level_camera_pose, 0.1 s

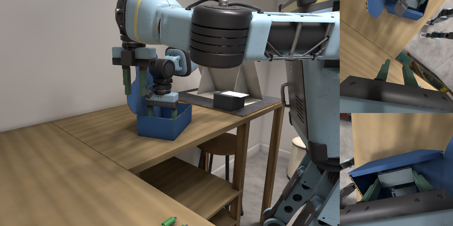R -29 318 888, -1 100 0, -94 -1 35, 81. L -98 150 691, -1 100 0, 94 1 -34, 34. Base. Camera 359, 0 30 96, 100 0 0
R493580472499600500406499535081 L475537423499600500594501466034 B500500500

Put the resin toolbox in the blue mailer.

R493584472499600500406499535064 L475538423
